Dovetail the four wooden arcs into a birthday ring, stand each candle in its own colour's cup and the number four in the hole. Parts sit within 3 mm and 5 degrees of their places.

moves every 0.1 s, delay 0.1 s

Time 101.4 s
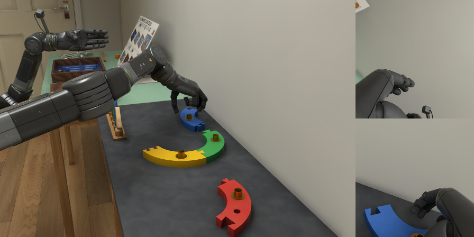C523 R508605520506598521599492510062t515508624i524585625m507585625r490540566l479539559e449564433 L425549551572491431431502428096t515512623i521394624m504394625r487393622l472396602e333622572

R499506499
R499506498
R499505498
R499505498
R499505499
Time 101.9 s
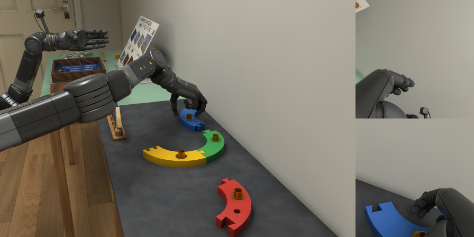C523 R508607520506598521599492510062t515508624i524585625m507585625r490540566l479539559e450565433 L425549551572491431431502428096t515512623i521394624m504394625r487393622l472396602e333622572

R499506499
R499506499
R500506498
R500505498t500505500i500495500m500496500
R500504498m500495500
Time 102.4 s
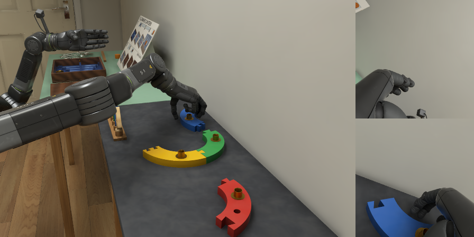C523 R508611520506598521599492510062t515508624i524585625m507585625r490540566l479539559e450567433 L425549551572491431431502428096t515512623i521394624m504394625r487393622l472396602e333622572

R499503499
Rt500505500i500498500
Rt500501500
Rt500503500i500498500m500498500
Rt500509499i499495500m499495499r500500498l500500498
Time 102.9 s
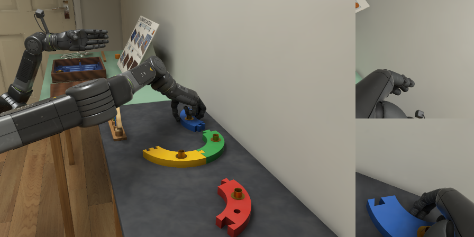C523 R508612520506598521599492510051t515514624i524580625m507581625r490540566l479539559e450568433 L425549551572491431431502428096t515512623i521394624m504394625r487393622l472396602e333622572

Rt501517497i499490499m499491498r500500497
Rt501521496i499489499m499490498l501500497
Rr500500497
Rt502521496i499488498m500489498r500500497l501501498
Rl500500498
Rr500500497l500500498
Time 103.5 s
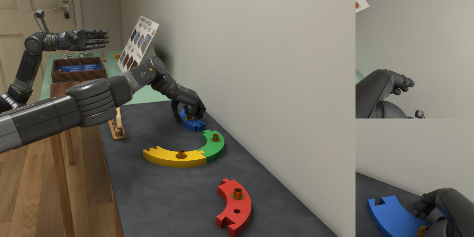C523 R508612520506598521599492510045t515517624i523577625m506577625r490540561l479540556e450568433 L425549551572491431431502428096t515512623i521394624m504394625r487393622l472396602e333622572

hold
Rr500501497l500501498
R500497498
R500494498
R498490496t501522496r500501498l500501498e498492499
R494485492501502500500e500489496
R488482484501504500500
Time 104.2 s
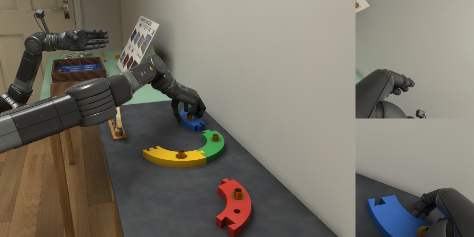C523 R508611520506598521599492510045t515517624i523577625m506577625r490541557l478541552e450567432 L425549551572491431431501428096t515512623i521394624m504394625r487393622l472396602e333622572

R481483474500506500500r500502499
R474485464500509500500
R467489455500511500500e505481462
R463492450500512500500e503481460
R462494448499512501500e502483461
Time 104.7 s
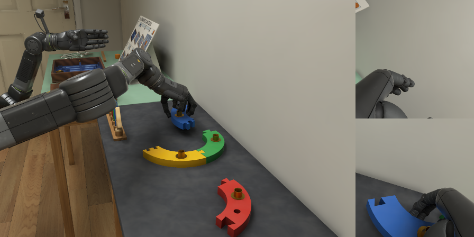C523 R499604508509597521600491499045t515517624i523577625m506577625r490543556l478541551e452559419 L425549551572491431431502428096t515512623i521394624m504394625r487393622l472396602e333622572

R463495449499512501500e499486464
R465496452499512501500
R469499459499510501500
R477503469499508501500
R485506479499505501500
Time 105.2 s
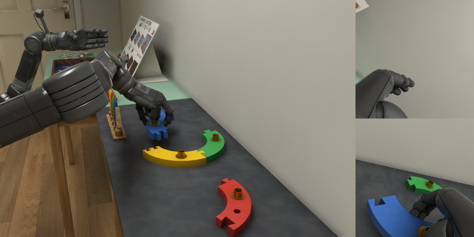C523 R482603486513597519598491480045t515517624i523577625m506577625r490543556l478541551e451552402 L425549551572491431431502428096t515512623i521394624m504394625r487393622l472396602e333621572

R492506489
R497504496500501501500
hold
hold
R499499499
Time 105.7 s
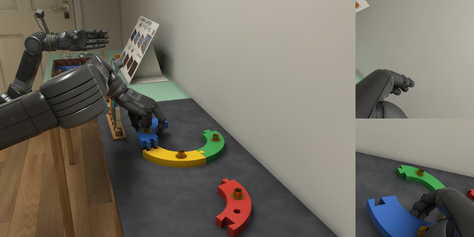C523 R478605480513597518597492475045t515517624i523577625m506577625r490543556l478541551e452553399 L425549551572491431431502428096t515512623i521394624m504394625r487393622l472396602e333621572

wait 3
R499500499499500500500
R499501500
R499502500499501500500
R500502500499501500500
R500503499
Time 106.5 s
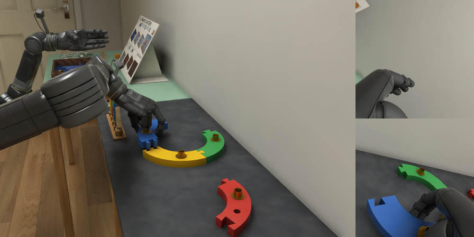C523 R478606481513598517597492475045t515517624i523577625m506577625r490543556l478541551e452553400 L425549551572491431431502428096t515512623i521394624m504394625r487393622l472396602e333621572

R500504499
R499504499
R499505499
R499505499
R500506499
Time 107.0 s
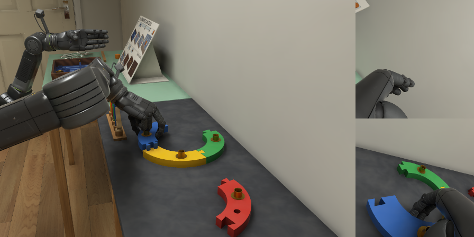C523 R478609481513598516596492475045t515517624i523577625m506577625r490543556l478541551e452554400 L425549551572491431431502428096t515512623i521394624m504394625r487393622l472396602e333621572

R500505499
R500505499e501502502
R499505499e501501502
R499504499e499500502
R499502499
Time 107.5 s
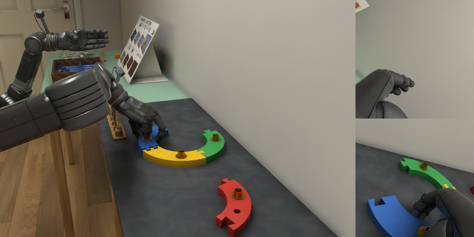C523 R478612481513598516596492475045t515517624i523577625m506577625r490543556l478541551e453555401 L425549551572491431431502428096t515512623i521394624m504394625r487393622l472396602e333621572

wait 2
R500501499t501513498i500493499m500494499
R500500499t500502500i500499500m500499500
Rt500499500i500501500m500501500
Rt500499500i500502500m500502500
Rt500499500i500502500m500502500
R499499499t500498500i500503500m500503500
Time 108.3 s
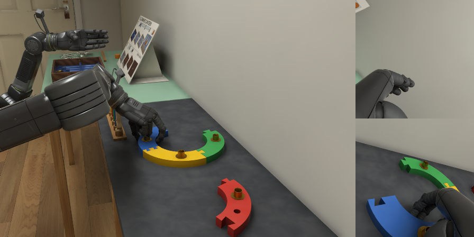C523 R478613481512598516596492475049t515515625i524579625m506579625r490543556l478541551e453555401 L425549551572491431431502428096t515512623i521394624m504394625r487393622l472396602e333622572

Rt500496500i500503500
Ri500501500
Rt500496500
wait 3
R500495499t500495499i500504500m500504500r500498504l500500502
R500490498l500499503
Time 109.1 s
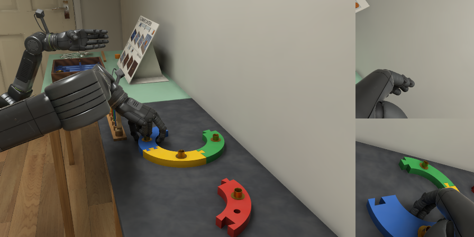C523 R478613481513598516596492475056t515510625i524581625m506581625r490543556l478541551e453555401 L425549551572491431431502428096t515512623i521394624m504394625r487393622l472396602e333622572

R502482495t500498500r500498507l501498506
R505476491499500500500r500500504
R511473482498500501500t500502501r500500504l500500503
R518474473497499501500l500500502
R526480462497499501500r500500502l500500502e495496466
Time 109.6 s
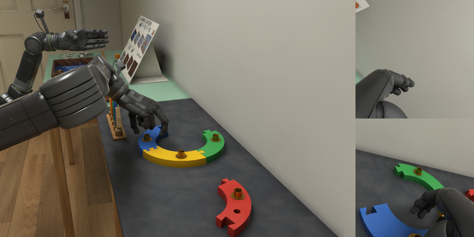C523 R480605478512598515596492475063t514507624i524585625m506585625r490541563l479539557e451553397 L425549551572491431431502428096t515512623i521394624m504394625r487393622l472396602e333622572

R531487454496498500500l501499502
R533493450495499500500r500499501
R534498448494499501500r500499501
R535499448494499501500e494511465
R536499448495498501500r500500501e492509467
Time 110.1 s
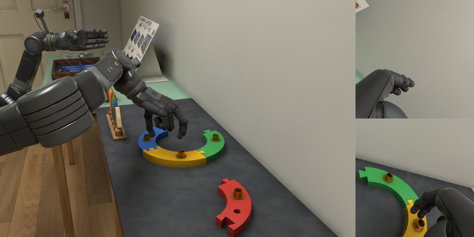C523 R494599457510599508597492478062t515508625i524585625m506585625r490541565l479539559e449554380 L425549551572491431431502428096t515512623i521394624m504394625r487393622l472396602e333622572

R536498448495498500500
R535498447495498500500
R535498448494499500500
R535499448494499501500
R535499449494499500500e494508484
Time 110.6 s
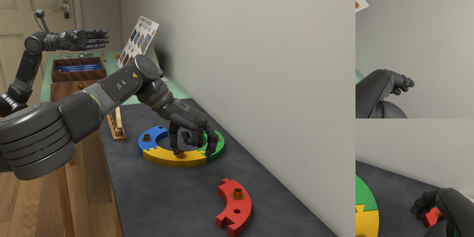C523 R510599431509600500598491481062t515508625i524585625m506585625r490541566l479539559e445560365 L425549551572491431431502428096t515512623i521394624m504394625r487393622l472396602e333622572

R534500449495498500500e494506486
R533502451495498500500e495505489
R531506454495499501500
R525509463496499500500
R518510472497499500500
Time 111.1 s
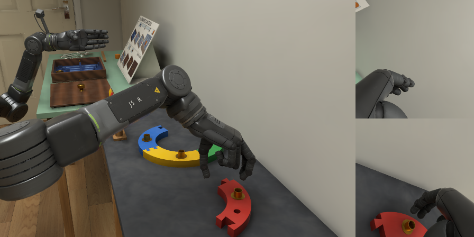C523 R526601407507599492598492485062t515508625i524585625m506585625r490541566l479539559e442563359 L425549551572491431431502428096t515512623i521394624m504394625r487393622l472396602e333622572

R510508483
R505506491
hold
hold
hold
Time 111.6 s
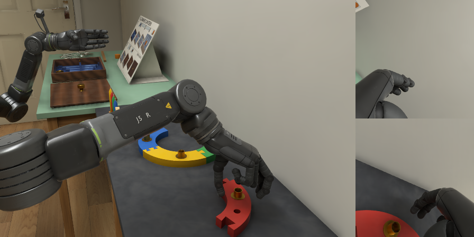C523 R532605399507599489599492486062t515508625i524585625m506585625r490541566l479539559e442566357 L425549551572491431431502428096t515512623i521394624m504394625r487393622l472396602e333622572

R499499500
hold
R499499501
hold
hold
R499499501
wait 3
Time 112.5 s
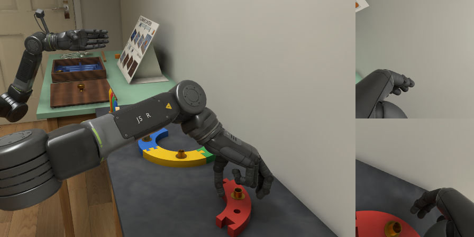C523 R532605399507599489599492486062t515508625i524585625m506585625r490541566l479539559e442566358 L425549551572491431431502428096t515512623i521394624m504394625r487393622l472396602e333622572

R498500500
R498502500
R499505500
R499505500
R499505500
R499505500
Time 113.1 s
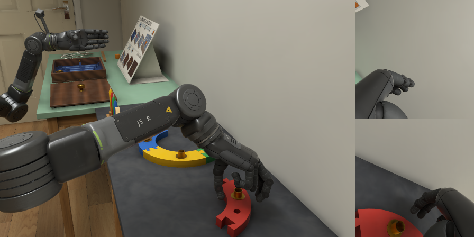C523 R532607399507599489599492486062t515508625i524585625m506585625r490541566l479539559e442567357 L425549551572491431431502428096t515512623i521394624m504394625r487393622l472396602e333622572

R499505500
R499505500
R498505500
R498505500
R499505500t500503500i500495500m500495500
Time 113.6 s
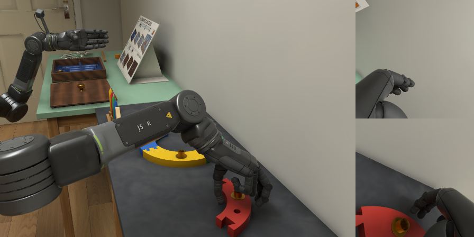C523 R532610399507599489599492486062t515508625i524585625m506585625r490541566l479539559e442568357 L425549551572491431431502428096t515512623i521394624m504394625r487393622l472396602e333622572

R499504500
R499503500t500503500
R499501500t500503500m500498500
Rt500501500i500499500
Rt501508499i500495500m500495499r500500498l500501499
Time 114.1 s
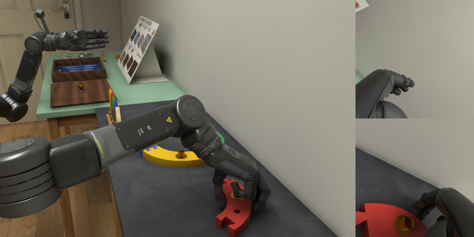C523 R532613399507599489599492486053t515512625i524580625m506580625r490541566l479539559e443569357 L425549551572491431431502428096t515512623i521394624m504394625r487393622l472396602e333622572

Rt500503500i500496500m500496500r500499500l500501500
Rt500504500i500495500m500495500
Ri500499500m500499500l500500501
Rt501511498i500496499m500496499r500501499l500500499
Rt502520497i499492499m500493498r500500497l500500497
Rt502523495i499490498m500491497
Ri499488498m499489497r500500497
Rt501522495r500500497l501501498
Rl501501498
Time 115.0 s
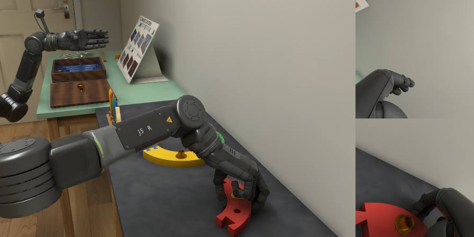C523 R532613399507599489599492486044t515517624i524576625m506576625r491540562l479540556e443569357 L425549551572491431431502428096t515512623i521394624m504394625r487393622l472396602e333622572

Rr500500497l501501498
Rr500500497l500500498
hold
Rr499501498l500500498
hold
R499497500
Rr500501499l500501499
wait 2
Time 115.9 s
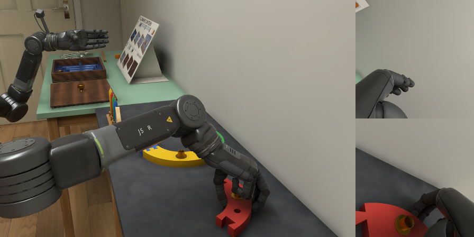C523 R532612399507599489599492486044t515517624i524576625m506576625r490541557l478542552e443569357 L425549551572491431431502428096t515512623i521394624m504394625r487393622l472396602e333622572

R499495500r500501499l500500499
R498491501
R497485505500498500500
R496482511500495500500e500490505
R493481522500491500500
R490482531500487500500
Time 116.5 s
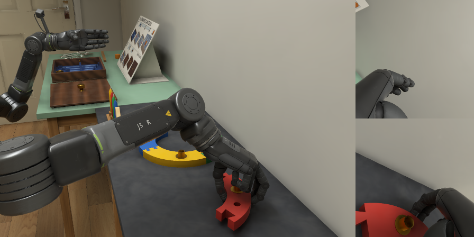C523 R531608401507599489599492488044t515517624i524576625m506576625r490542556l478542551e443567357 L425549551572491431431502428096t515512623i521394624m504394625r487393622l472396602e333622572

R487484542500482500500
R486486547500479500500
R485488551500478500500
R485489552500478500500e508493518
R486490552500478500500e508492520
